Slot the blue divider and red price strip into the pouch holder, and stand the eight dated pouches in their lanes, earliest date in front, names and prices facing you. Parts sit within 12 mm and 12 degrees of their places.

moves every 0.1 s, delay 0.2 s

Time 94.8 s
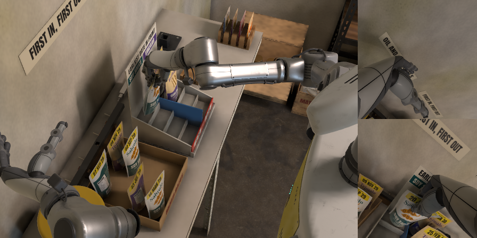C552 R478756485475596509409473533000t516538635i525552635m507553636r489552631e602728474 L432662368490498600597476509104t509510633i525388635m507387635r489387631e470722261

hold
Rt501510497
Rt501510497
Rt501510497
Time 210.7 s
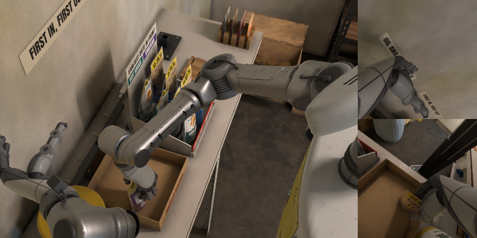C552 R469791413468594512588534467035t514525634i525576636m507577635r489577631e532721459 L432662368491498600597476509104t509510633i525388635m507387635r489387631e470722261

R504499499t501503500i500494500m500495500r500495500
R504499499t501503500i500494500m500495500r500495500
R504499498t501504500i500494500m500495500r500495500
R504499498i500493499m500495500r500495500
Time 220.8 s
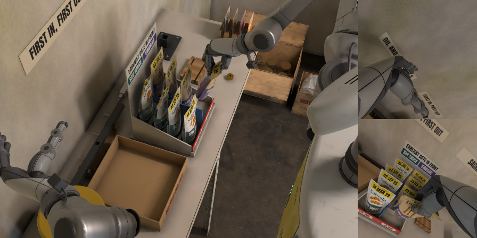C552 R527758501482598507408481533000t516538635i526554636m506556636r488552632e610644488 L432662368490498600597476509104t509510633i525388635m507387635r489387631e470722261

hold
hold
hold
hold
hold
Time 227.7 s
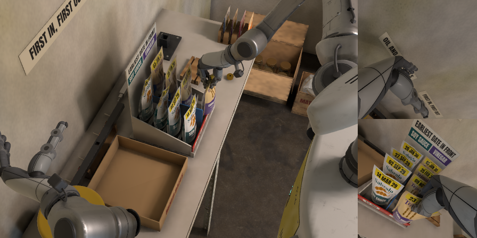C552 R524774501496600501406496534000t517539635i525553635m506554636r488552631e597653493 L432662368490498600597476509104t509510633i525388635m507387635r489387631e470722261

Rt501509498
hold
hold
hold
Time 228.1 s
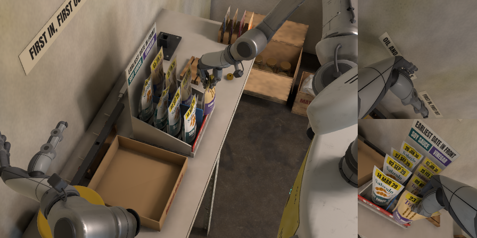C552 R524773500496600501406496534000t516539635i525553635m506554636r488552631e597652493 L432662368490498600597476509104t509510633i525388635m507387635r489387631e470722261

Rt501510497m500497499
Rt501510497
Rt501510497
Rt501510497
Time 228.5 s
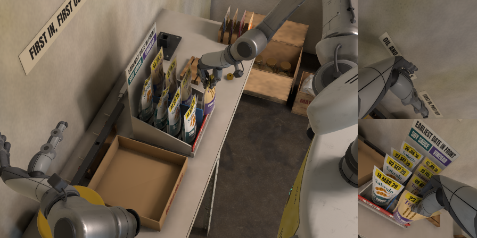C552 R524774500496600501406496534000t516538635i525553635m507553636r488552631e597652493 L432662368490498600597476509104t509510633i525388635m507387635r489387631e470722261

Rt501510497
Rt501510497
Rt501510497
Rt501510497
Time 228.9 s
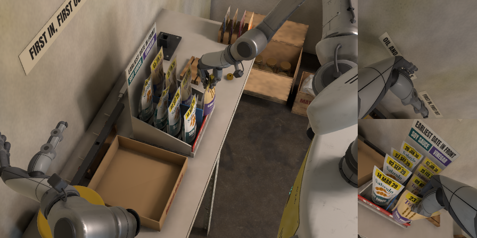C552 R524774500496600501406496534000t516538635i525553635m507553636r488552631e597652493 L432662368491498600597476509104t509510633i525388635m507387635r489387631e470722261

hold
hold
hold
hold
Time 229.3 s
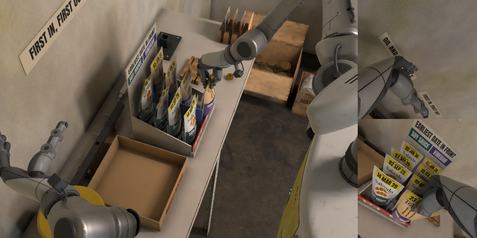C552 R524774500496600501406496534000t516539635i525553635m507553636r488552631e597652493 L432662368490498600597476509104t509510633i525388635m507387635r489387631e470722261

hold
hold
hold
hold
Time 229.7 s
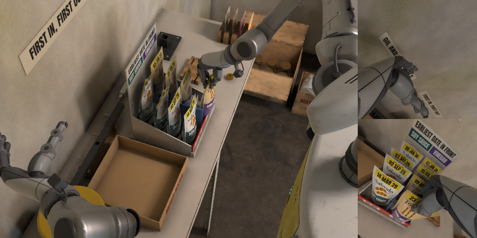C552 R524774500496600501406496534000t516539635i525553635m507553636r488552631e597652493 L432662368490498600597476509104t509510633i525388635m507387635r489387631e470722261

hold
hold
hold
R499498500
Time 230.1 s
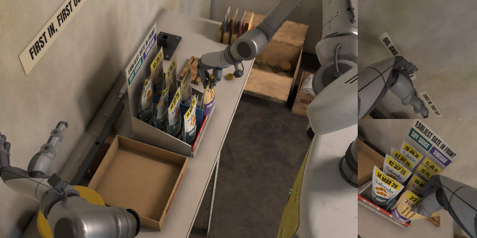C552 R524774500496600501406496534000t516539635i525553635m507553636r488552631e597652493 L432662368490498600597476509104t509510633i525388635m507387635r489387631e470722261

R497497501500499499500
R494497502e499505501
R492497502500498500500
R492498502500498500500
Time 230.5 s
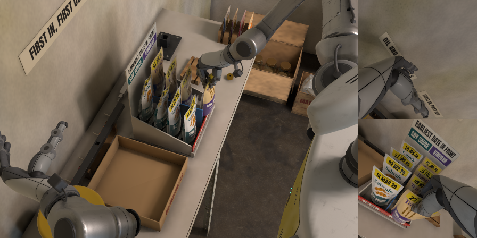C552 R523773501497600501406497534000t516539635i525553635m507553636r488552631e597653493 L432662368490498600597476509104t509510633i525388635m507387635r489387631e470722261

R492498503500498500500
R494499502500498500500
R496500501
R498502499e501510501
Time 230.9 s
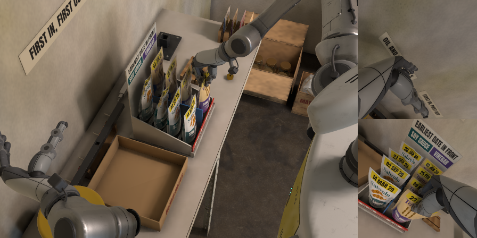C552 R519773503497600501405497531000t516539635i525553635m507553636r488552631e597656493 L432662368491498600597476509104t509510633i525388635m507387635r489387631e470722261

R500505498e502512501
R502508498501499501500e501512501
R501509498501500502500
R501511499501500503500
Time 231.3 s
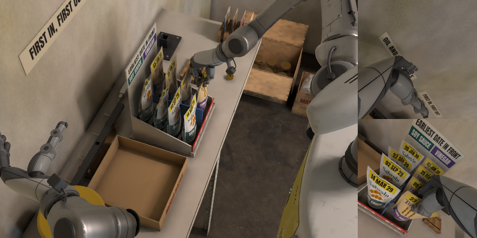C552 R518776503497600501405497530000t516539635i525553635m507553636r488552631e598659494 L432662368491498600597476509104t509510633i525388635m507387635r489387631e470722261

R501511498501500503500
R502511498501500503500e503517501
R502508498501500503500e506517500 Le500500501
R503506498501500503500
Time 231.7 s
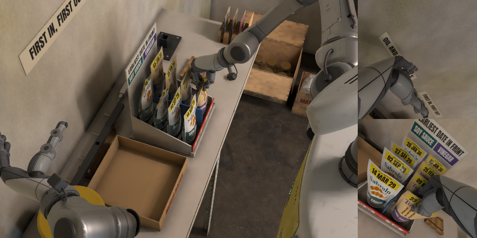C552 R518781503494600502405493530000t516539635i525553635m507553636r488552631e599665494 L432662368491498600597476509104t509510633i525388635m507387635r489387631e470722261

R502504498
hold
hold
Rt501509498
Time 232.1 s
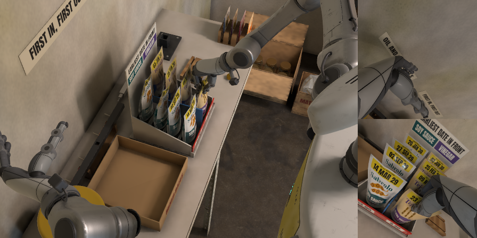C552 R519784503490599503405490530000t517539635i525553635m507553636r488552631e600668494 L432662368491498600597476509104t509510633i525388635m507387635r489387631e470722261

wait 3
Rt501509497
Rt501509497
Rt501509497
Rt501509498
Rt501509498
Rt501509498
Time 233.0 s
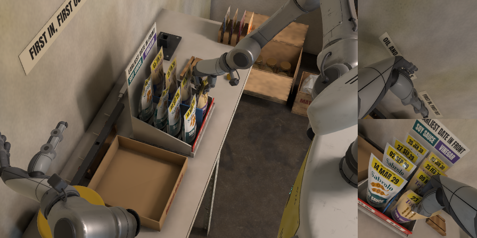C552 R519784503490599503405490530000t517540635i526554636m507553636r488552631e600668494 L432662368490498600597476509104t509510633i525388635m507387635r489387631e470722261

R501501498t501506498i499496499m500500499r500502500
R502502498t500499499i500506501m500508500r500508500e502507500
R502502498t499491499i501515500m500512500r500521502e503508499
R503501498t498489500i500517501m500515500r500516501e503506499
Rt498488500i499517499m500514499r500508499
R502500498t499494500i498510498m500508499r500504499
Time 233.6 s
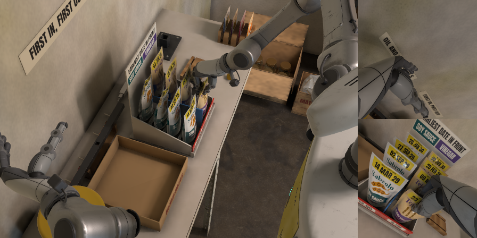C552 R519785503490600503405490530010t516536634i526562637m507563636r488565632e602670494 L432662368490498600597476509104t509510633i525388635m507387635r489387631e470722261

Rt500499500i499503499m500503500
Ri500499499
Ri500498500
Ri500498500
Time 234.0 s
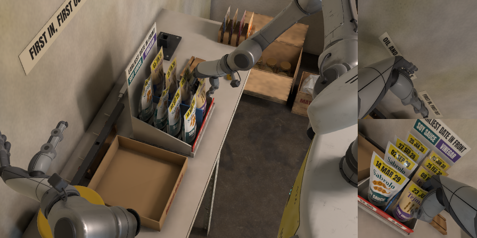C552 R520785503490599503405490530029t515528634i524574635m507573635r488572632e602670494 L432662368491498600597476509104t509510633i525388635m507387635r489387631e470722261

hold
hold
Re502505499
Re509509498
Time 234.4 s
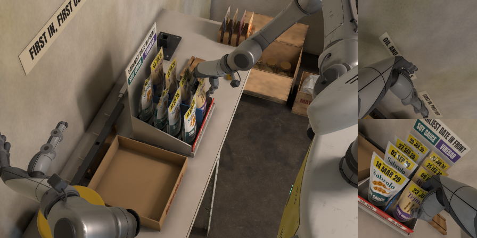C552 R520785502490599503405490530027t515529634i525572635m507572635r488572632e602670494 L432662368490498600597476509104t509510633i525388635m507387635r489387631e470722261

Re513513497
Re513513497
Re511514497
Re510514497
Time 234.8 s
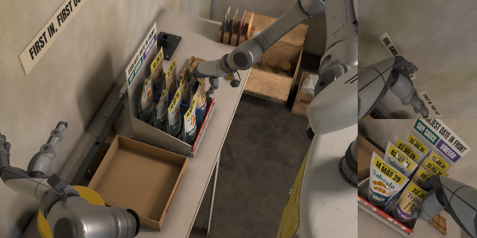C552 R520785503491600503405490530027t515529634i525572635m507572635r488572632e607674493 L432662368491498600597476509104t509510633i525388635m507387635r489387631e470722261

Re509512497
Re509511497
Re511511496
Re509514496
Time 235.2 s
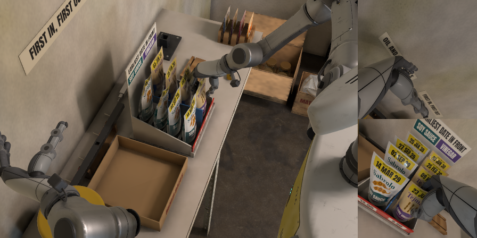C552 R520785502491600503405490530027t515529634i525572635m507572635r488572632e612678491 L432662368491498600597476509104t509510633i525388635m507387635r489387631e470722261

Re509512496
Re508512496
R500499499e508511496
Re507511496
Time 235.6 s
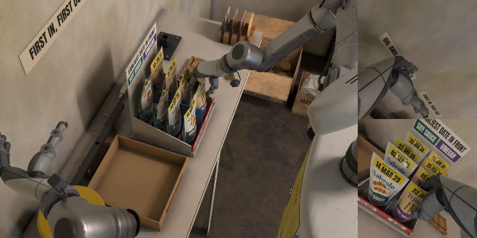C552 R520785502491600502405490530027t515529634i525572635m507572635r488572632e616683489 L432662368491498600597476509104t509510633i525388635m507387635r489387631e470722261

Re508513495
Re510514494
Re509515494
Re509516493
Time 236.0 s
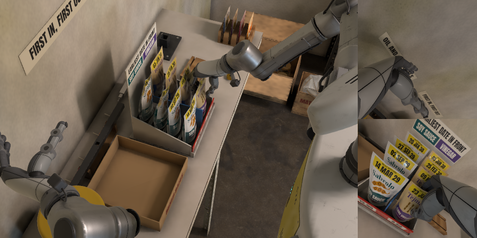C552 R520785503491600502405490530027t515529634i525572635m507572635r488572632e621688487 L432662368491498600597476509104t509510633i525388635m507387635r489387631e470722261

Re509517492
Re509519491
Re509521490
Re509523489
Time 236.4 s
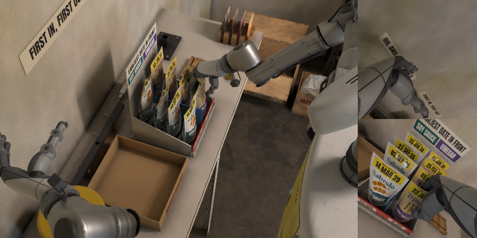C552 R520785503490600502405490530027t515529634i525572635m507572635r488572632e625695484 L432662368491498600597476509104t509510633i525388635m507387635r489387631e470722261

R501494499t500497500i500503500m500503500r500504500e508516491
R501484499t499494500i500507500m500506500r500507500
R500469499t498491500i500510500m500510500r500510500
R501453499t498489500i500511500m500511500r500511500
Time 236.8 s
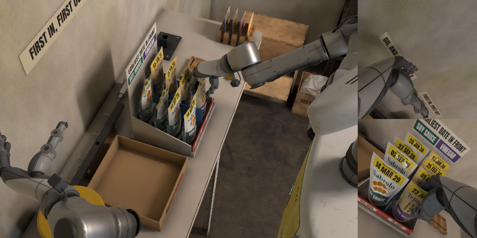C552 R520784503490599502405490530030t515528634i525573635m507574635r488574632e629700481 L432662368491498600597476509104t509510633i525388635m507387635r489387631e470722261

R502441498t498489500i500511500m500511500r500511500
R504436498501500501500t498490500i500509500m500509500r500509500
R509441495501501504500
R519454490502501508500
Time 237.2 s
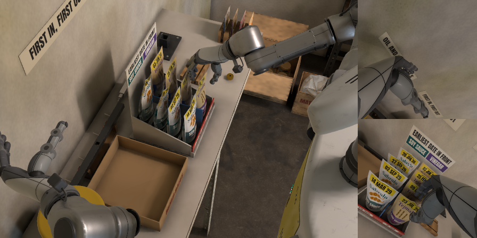C552 R520763503490599503405489530056t513515634i525587635m507587636r488588632e631679484 L432662368491498600597476509104t509510633i525388635m507387635r489387631e470722261

R530470487504501513500
R539485486505502516500e564548451
R539495487505503516500e555555446
R529499490505502512500
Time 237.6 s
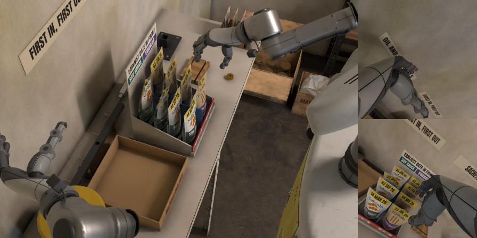C552 R529745499476597508408475530064t512511634i525591635m507591635r488591632e652682471 L432662368491498600597476509104t509510633i525388635m507387635r489387631e470722261

R516501493503501507500
R506501497
hold
hold
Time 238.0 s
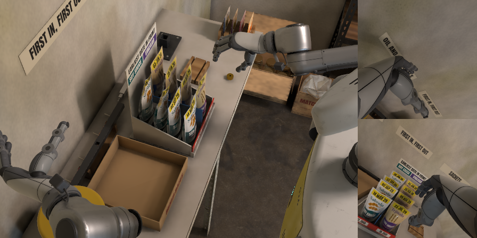C552 R539745496462591514414459531064t512510634i525591635m507591635r488591632e662693458 L433662368491498600597476509104t509510633i525388635m507387635r489387631e470722261

hold
hold
hold
R501499498
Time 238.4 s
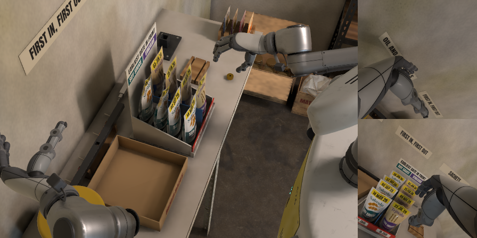C552 R539745496462591514414460531064t512510634i525591635m507591635r488591632e663692458 L432662368491498600597476509104t509510633i525388635m507387635r489387631e470722261

hold
hold
hold
R501499498
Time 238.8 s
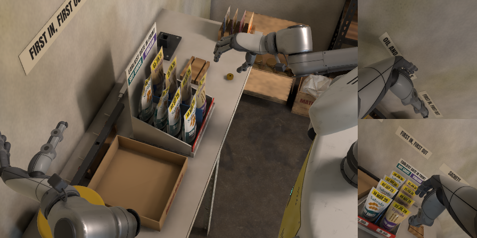C552 R539745496462591514414460531064t512510634i525591635m507591635r488591632e663692458 L432662368490498600597476509104t509510633i525388635m507387635r489387631e470722261

hold
hold
hold
hold
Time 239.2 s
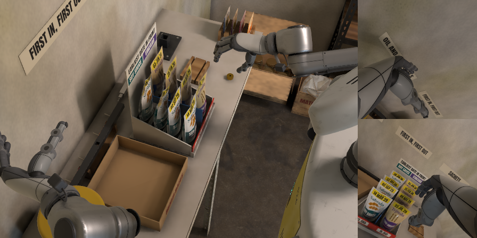C552 R539745496462591514414460531064t512510634i525591635m507591635r488591632e663693458 L432662368490498600597476509104t509510633i525388635m507387635r489387631e470722261

hold
hold
hold
hold
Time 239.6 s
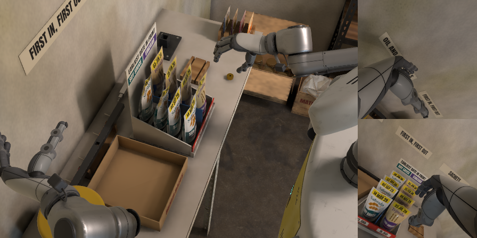C552 R539745496462591514414460531064t512510634i525591635m507591635r488591632e663693458 L432662368490498600597476509104t509510633i525388635m507387635r489387631e470722261

done
